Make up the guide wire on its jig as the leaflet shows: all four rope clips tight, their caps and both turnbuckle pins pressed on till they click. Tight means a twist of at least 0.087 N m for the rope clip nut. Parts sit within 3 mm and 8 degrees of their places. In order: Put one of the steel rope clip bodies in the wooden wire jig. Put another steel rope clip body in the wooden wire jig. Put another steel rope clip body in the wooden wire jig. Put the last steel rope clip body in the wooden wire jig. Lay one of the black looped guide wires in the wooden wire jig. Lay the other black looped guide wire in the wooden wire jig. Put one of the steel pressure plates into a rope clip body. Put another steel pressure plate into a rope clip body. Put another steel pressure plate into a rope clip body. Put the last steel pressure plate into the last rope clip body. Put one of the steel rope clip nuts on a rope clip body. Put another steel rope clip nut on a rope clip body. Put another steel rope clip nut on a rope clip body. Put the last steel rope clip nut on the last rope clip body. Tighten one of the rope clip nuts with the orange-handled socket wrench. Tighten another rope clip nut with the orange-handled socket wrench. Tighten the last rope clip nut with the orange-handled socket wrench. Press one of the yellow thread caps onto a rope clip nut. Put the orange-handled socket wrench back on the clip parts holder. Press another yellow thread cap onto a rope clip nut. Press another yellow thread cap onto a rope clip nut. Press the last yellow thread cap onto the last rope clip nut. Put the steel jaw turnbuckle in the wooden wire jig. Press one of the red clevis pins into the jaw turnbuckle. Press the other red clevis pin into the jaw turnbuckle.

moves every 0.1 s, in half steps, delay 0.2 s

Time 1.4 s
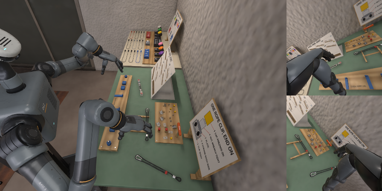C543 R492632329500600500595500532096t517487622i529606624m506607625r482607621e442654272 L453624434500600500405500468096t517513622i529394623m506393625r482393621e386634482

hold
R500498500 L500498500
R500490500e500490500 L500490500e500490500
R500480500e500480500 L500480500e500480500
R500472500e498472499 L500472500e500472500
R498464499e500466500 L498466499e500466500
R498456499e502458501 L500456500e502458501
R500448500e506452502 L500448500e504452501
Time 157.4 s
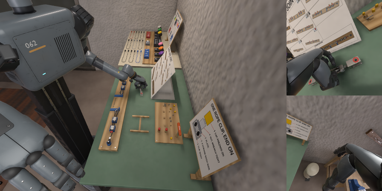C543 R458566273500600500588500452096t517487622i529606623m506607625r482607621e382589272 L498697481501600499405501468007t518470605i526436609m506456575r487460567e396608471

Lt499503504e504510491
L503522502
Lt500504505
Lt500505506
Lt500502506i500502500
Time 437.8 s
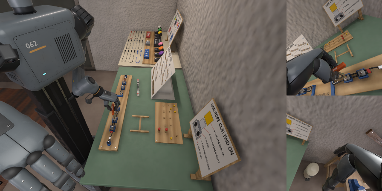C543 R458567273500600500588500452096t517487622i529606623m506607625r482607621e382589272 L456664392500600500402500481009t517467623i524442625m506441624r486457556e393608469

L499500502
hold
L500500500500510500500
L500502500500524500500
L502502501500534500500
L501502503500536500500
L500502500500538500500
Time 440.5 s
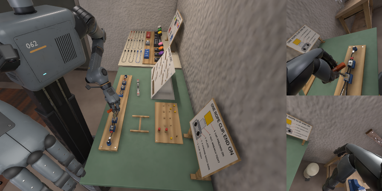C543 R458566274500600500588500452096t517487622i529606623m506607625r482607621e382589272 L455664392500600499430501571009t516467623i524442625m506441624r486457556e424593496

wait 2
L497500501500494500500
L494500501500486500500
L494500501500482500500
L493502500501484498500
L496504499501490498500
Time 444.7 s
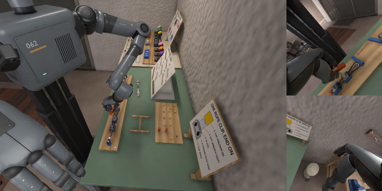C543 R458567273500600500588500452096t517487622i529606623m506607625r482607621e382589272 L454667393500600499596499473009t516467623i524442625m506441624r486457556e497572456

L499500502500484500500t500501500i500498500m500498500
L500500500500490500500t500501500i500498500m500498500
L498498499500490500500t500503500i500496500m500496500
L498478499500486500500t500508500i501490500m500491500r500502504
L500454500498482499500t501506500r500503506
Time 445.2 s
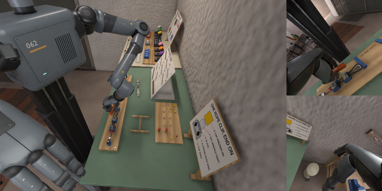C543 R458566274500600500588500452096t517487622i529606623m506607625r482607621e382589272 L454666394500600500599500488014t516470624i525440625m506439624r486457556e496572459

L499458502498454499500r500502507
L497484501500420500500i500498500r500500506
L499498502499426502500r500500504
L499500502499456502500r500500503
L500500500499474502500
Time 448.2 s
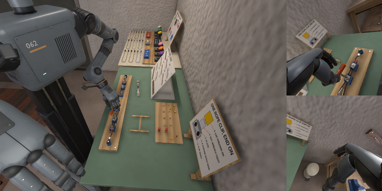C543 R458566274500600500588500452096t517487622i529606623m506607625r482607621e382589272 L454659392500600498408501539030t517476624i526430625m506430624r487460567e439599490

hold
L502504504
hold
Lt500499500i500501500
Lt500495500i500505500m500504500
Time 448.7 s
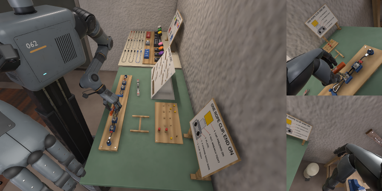C543 R459566274500600500588500452096t517487622i529606623m506607625r482607621e382589272 L455666392500600499404500527030t517476624i526430625m506430624r487460567e436602488

L500500500500502500500e511496502
L500500500500506500500t500495500i500505500m500504500
L500500500500508500500t500496500i500505500m500504500
L500500500500514500500t500496500i500505500m500504500
L500498500500522500500t500496500i499505500m500504500
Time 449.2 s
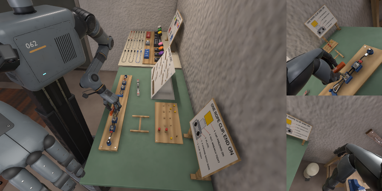C543 R458566274500600500588500452096t517487622i529606623m506607625r482607621e382589272 L455666392500600500404501529020t517471624i525436625m506434624r487460567e438601488

L500498500500530500500t500496500i499506500m500505500
L500500500499536502500t500501500i500501500
L499502502499538502500m500505500
L499504502500540500500m500505500
L498504499500560500500m500505500e560446512
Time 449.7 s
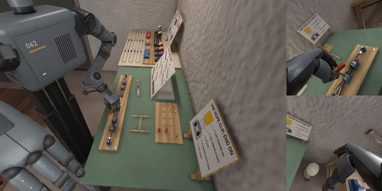C543 R458566273500600500588500452096t517487622i529606623m506607625r482607621e382589272 L455665392500600499413500550012t517469624i525440626m506440624r487460567e444595492

L498502499500586500500m500505500
L499500502500600500500t500495499i500503499m500500499
L501500503502600501500t500487497i499507498m500502498r500500498
L501500503502596501500t501480494i499510496m500505496r500500497
L500500500501590503500t502479493i499512496m500509496
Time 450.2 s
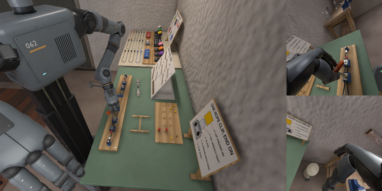C543 R458566274500600500588500452096t517487622i529606623m506607625r482607621e382589272 L454666392501600500461501592012t517471624i525439625m506446625r487460567e460579494

L500500500501584503500r500500497e585448449
L502498501499574502500r500500497
L499498502500558500500m500510495e567456444
L502498501502538501500r500500497
L497500501502526501500e532480466
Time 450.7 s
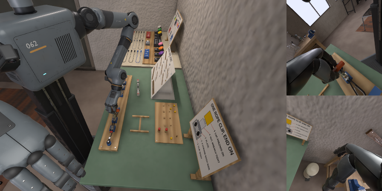C543 R458566273500600500588500452096t517487622i529606623m506607625r482607621e382589272 L454666393501600499544501590009t517468623i525440625m506444624r487460562e485562480

L497500501503522499500
L497498501502522501500r500499497e525484471
L500498500500520500500
L498498499500528500500e530478455
L500500500502544501500e550462415
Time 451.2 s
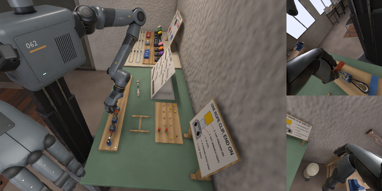C543 R458566274500600500588500452096t517487622i529606623m506607625r482607621e382589272 L454666393500600499564501577009t517468624i525441625m506445624r487459558e492558472

L503500499503554499500r500498499e552458402
L503498499501556498500e535474420
L500498500503560499500e522492442
L499498502503568499500
L499498502500580500500
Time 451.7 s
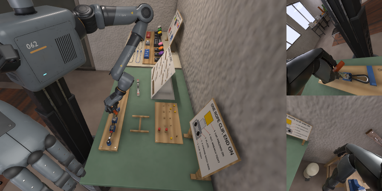C543 R459567273500600500588500452096t517487622i529606623m506607625r482607621e382589272 L454666393500600499590500543009t517468624i525441625m506445624r486457556e502551452

L500498500500594500500
L501498498503580499500e512510429
L502498497503542499500
L501500498
hold
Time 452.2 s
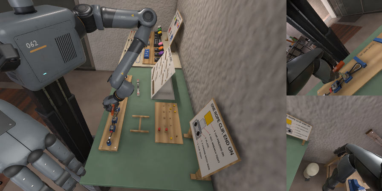C543 R459567274500600500588500452096t517487622i529606623m506607625r482607621e382589272 L454666394500600499597500474009t517468624i525441625m506445624r486457556e505553437

hold
hold
hold
hold
L498498499500486500500t503485495i499508497m500507496
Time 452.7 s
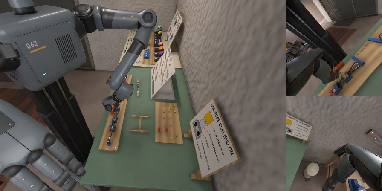C543 R458566274500600500588500452096t517487622i529606623m506607625r482607621e382589272 L454666394500600499596500473009t517468624i525441625m506445624r486457556e505554437

L500498500500474500500t501495499i500503499m500503499
L501500503498478499500t500501500i500499500m500499500
L499500502500486500500t500501500i500499500
L497498501500490500500t500501500i500498500m500498500
L499494497500490500500t500502500i500497500m500498500
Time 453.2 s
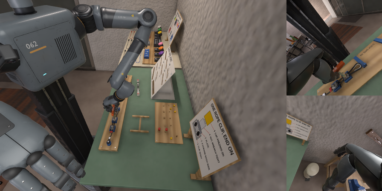C543 R458566274500600500588500452096t517487622i529606623m506607625r482607621e382589272 L454666393500600499599500485011t517470624i525440625m506444625r486457556e504553441

L500474500500486500500t500505500i501494500m500492500r500501502e498476518
L500454500500476500500t500508500i501492500m500488500r500502505e492462533
L499466502500446500500t500504500m500490500r500503506e486466556
L499488502500416500500r500502507e479478570
L501500503498412499500r500501505e473492576
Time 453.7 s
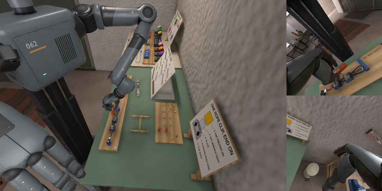C543 R458567273500600500588500452096t517487622i529606623m506607625r482607621e382589272 L454661393500600500600500500024t517475624i525434625m506436625r487458558e504549446

L497500501497424501500r500500504e462518588
L497500498498430503500
L498502499499434502500
L499502502498438499500
L499502502498440499500
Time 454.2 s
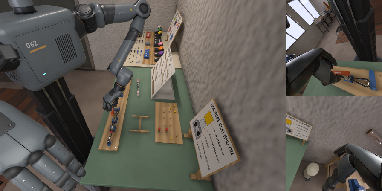C543 R459567274500600500588500452096t517487622i529606623m506607625r482607621e382589272 L454659393499600500571500570030t517476624i526430625m506430625r487460566e492552472

L501502503498440499500
L501502503498440499500
L502502501498438499500
L502502501499436497500
L500502500499424497500
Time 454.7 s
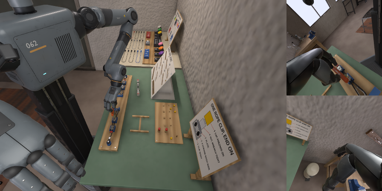C543 R458566274500600500588500452096t517487622i529606623m506607625r482607621e382589272 L454659393499600500523500597030t517476624i526430625m506430625r487460566e473565491

L501502498498414499500e409566530
L501502498498404499500
L503502499499398497500e396592504
L502502501501396498500
L503500499501396498500
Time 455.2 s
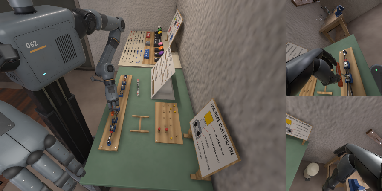C543 R458566274500600500588500452096t517487622i529606623m506607625r482607621e382589272 L454659392499600499449500586030t517476624i526430625m506430625r487460566e449583497

L502500501501396498500e378602444
L501504503501400498500
L499522502503430499500
L500542500503464499500
L502536501
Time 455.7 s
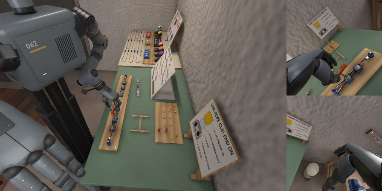C543 R458566274500600500588500452096t517487622i529606623m506607625r482607621e382589272 L455660392499600498401500511030t517476624i526430625m506430625r487460566e421606485

L502516501503496499500e502506494
hold
L500500500500500500500
hold
hold
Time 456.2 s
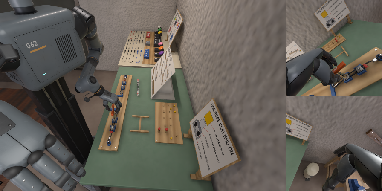C543 R459566274500600500588500452096t517487622i529606623m506607625r482607621e382589272 L455666392500600500400500501030t517476624i526430625m506430625r487460566e420608482

Lt500497500i500503500m500502500
L499500502500502500500t500494500i499506500m500505500
L499500502500506500500t500494500m500505500
L500500500500510500500t500494500i499506500m500505500
L500498500500518500500t500495500i499506500m500505500
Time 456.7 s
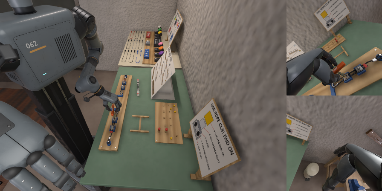C543 R458566274500600500588500452096t517487622i529606623m506607625r482607621e382589272 L455666392500600499400500503023t517473624i525434625m506433625r487460566e420607483

L498498499500526500500t500495500i499506500m500505500
L500500500500532500500t500497500m500505500
L500502500500536500500t500500499i500501499m500505500
L500504500500538500500m500505500e547470527
L499506502500544500500t500496499i500504499m500501499
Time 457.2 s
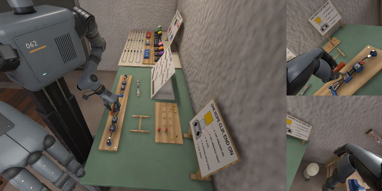C543 R458566273500600500588500452096t517487622i529606623m506607625r482607621e382589272 L455665392500600500402500521012t517468624i525439626m506440625r487460566e425604487

L500504500500568500500t501488497i499508498m500502498r500500499
L497502501499594502500t502480495i499511497m500505497r500500497
L499502502499604502500t503477492i499513496m500508496e615408522
L501502503502604501500r500500497
L501502503502600501500t503479493r500500497
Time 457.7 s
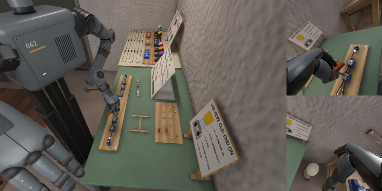C543 R458566274500600500588500452096t517487622i529606623m506607625r482607621e382589272 L454666392501600500437501578009t516467624i525440625m506442624r487460564e449585496

L499500502501594503500
L501500503499570502500t503480493r500500497
L503502502499544502500e545470480
L501502503502530501500i499513495r500499497
L499500502502526501500e527486485
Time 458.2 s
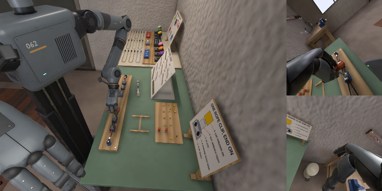C543 R459567273500600500588500452096t517487622i529606623m506607625r482607621e382589272 L454666393501600499510501599009t516466624i525440625m506442624r487460560e471570490

L500500500500524500500
L500500500500524500500r500499498
L500500500500526500500e528486480
L500500500500524500500
L499500502502520501500e521490483
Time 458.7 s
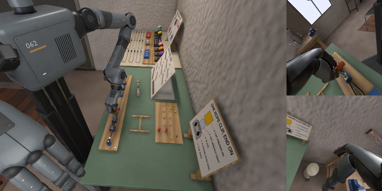C543 R458566274500600500588500452096t517487622i529606623m506607625r482607621e382589272 L454666393500600499534501594009t516466624i525440625m506442624r487458557e478567486

L500500500502520501500
L500500500500520500500
L500500500500520500500
L500500500500522500500
L500500500500534500500
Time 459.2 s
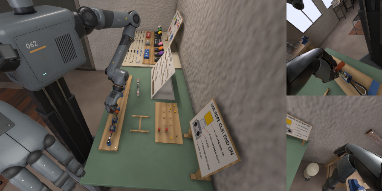C543 R458566274500600500588500452096t517487622i529606623m506607625r482607621e382589272 L454666393500600499550501586009t516466624i525440625m506442624r487458556e483564482

L500500500503546499500e556466432
L500500500503552499500
L502500501502552501500
L503500499502550501500
L500500500501550498500
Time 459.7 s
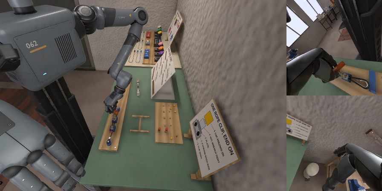C543 R458566274500600500588500452096t517487622i529606623m506607625r482607621e382589272 L454666393500600499580500560009t516466624i525440625m506442624r487458556e497554463

L500500500501558498500
L502500501502570501500
L503500499502586501500
L501500498502590501500
L501500498501560498500
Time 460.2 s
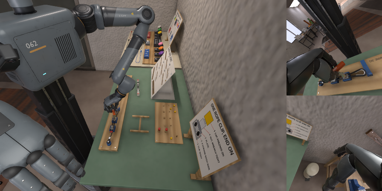C543 R458566274500600500588500452096t517487622i529606623m506607625r482607621e382589272 L454666394500600499600500508009t516466624i525440625m506442624r487458556e503554446

L501498498501524498500
hold
L499500502
L500500500500496500500t503484495i499510497m500506497r500499500
L500500500500486500500t501495499i500503499m500502499r500499500e500492507
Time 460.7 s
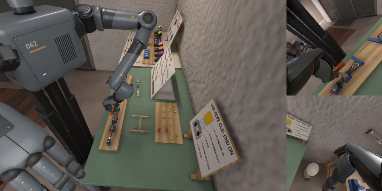C543 R458566273500600500588500452096t517487622i529606623m506607625r482607621e382589272 L454666394500600500596500472009t516466624i525440625m506442624r487458556e504555439

L498500499500476500500t500501500i500499500m500499500r500501500
L498500499500480500500t500501500i500499500m500499500r500501500
L500500500500488500500t500501500i500498500m500498500
L500500500500492500500t500502500i500498500m500498500
L500500500500494500500t501505500i501494500m500494500r500500502
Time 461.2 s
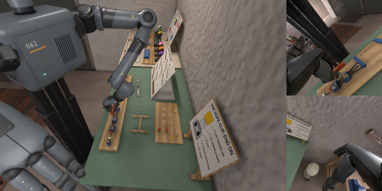C543 R458567273500600500588500452096t517487622i529606623m506607625r482607621e382589272 L454666394500600500599500485013t516469624i525439625m506441625r487458556e504554442

L500498500500494500500t501508500i501492500m500491500r500501505
L500494500500492500500r500501507
L500474500500488500500t500503499i500497499r500502506
L499456502498478499500r500501505
L499466502498448499500
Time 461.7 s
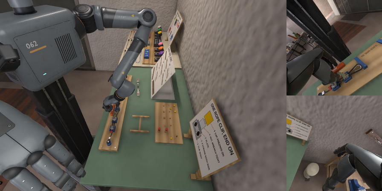C543 R458567273500600500588500452096t517487622i529606623m506607625r482607621e382589272 L454665394500600500600500492029t517476624i526431625m506431625r487459562e504552445

L497488501499418502500r500500502e476482571
L499500502499412502500
L500502500499418502500e459516588
L498500499499424502500
L497500501498432499500
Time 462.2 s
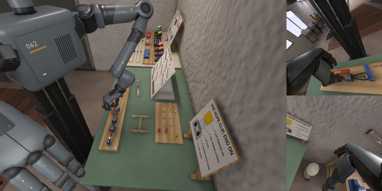C543 R458566274500600500588500452096t517487622i529606623m506607625r482607621e382589272 L454659393500600500587500549029t517476623i526431624m506431625r487460566e497549464

L497502501498438499500
L497502501498440499500
L499502502498438499500
L502502501498438499500
L502502501498438499500
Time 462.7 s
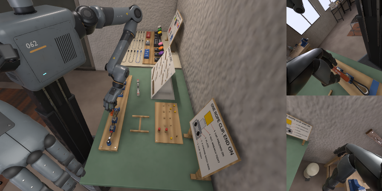C543 R458566274500600500588500452096t517487622i529606623m506607625r482607621e382589272 L454659393500600500543500590029t517476623i526431624m506431625r487460566e480561486

L500502500498432499500
L500502500498422499500
L500502500499414497500e408566529
L503502499499406497500
L503502499499400497500
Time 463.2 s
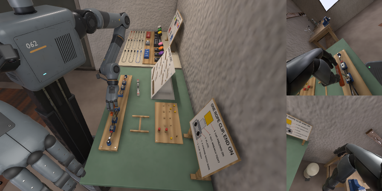C543 R458566274500600500588500452096t517487622i529606623m506607625r482607621e382589272 L454659393499600500487500599029t517476623i526431624m506431625r487460566e463571495

L502502501501398498500e388600484
L502502501501398498500
L502502501501398498500
L500512500501414498500e404580438
L496534499501450498500
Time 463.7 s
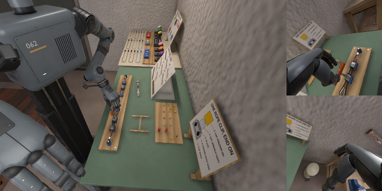C543 R458566274500600500588500452096t517487622i529606623m506607625r482607621e382589272 L455659393499600499410500543029t517476623i526431624m506431625r487460566e429599491

L497542501501480498500
L501526503502494501500
hold
L500500500
hold
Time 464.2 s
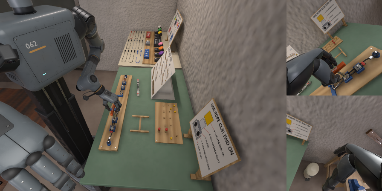C543 R458566274500600500588500452096t517487622i529606623m506607625r482607621e382589272 L455666393500600499401500512029t517476623i526431624m506431625r487460566e422605485

hold
Lt500499500i500501500m500502500
L500500500500502500500t500496500i500504500m500505500
L500500500500506500500
L500500500500510500500i500504500m500505500
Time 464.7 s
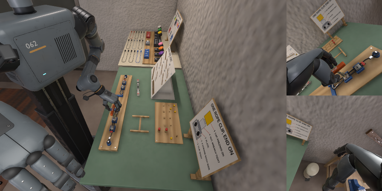C543 R458566273500600500588500452096t517487622i529606623m506607625r482607621e382589272 L455666392500600500401500512028t517475623i526431624m506431625r487460566e422605485

L500500500500518500500t500497500i500504500m500505500
L500500500500524500500i500504500m500505500
L499500502500532500500t500497500i500504500m500505500
L499500502500538500500t500497500i500504500m500505500
L500502500500540500500t500497500i500504500m500505500e548466525
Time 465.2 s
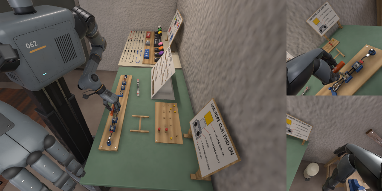C543 R458566273500600500588500452096t517487622i529606623m506607625r482607621e382589272 L455666392500600500404500527016t517471623i525437624m506440625r487460566e427601489

L498506499500544500500t500501500i500499500m500505500
L498506499500566500500t501500500i500501500m500501500
L499504502499588502500t501492498i500505498m500502498e600422527
L501500503499576502500t501484495i499509497m500504497r500500497
L502498504499550502500t501479493i499511496m500507496
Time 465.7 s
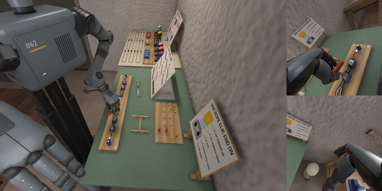C543 R458566273500600500588500452096t517487622i529606623m506607625r482607621e382589272 L454667392501600500429500570013t517471624i525438625m506445625r487460566e445588495

L500498500499536502500t502481494m500508496r500500497
L498498499500534500500r500500497
L497498501500536500500r500500497
L499498502500536500500r500500497
L502500501500532500500
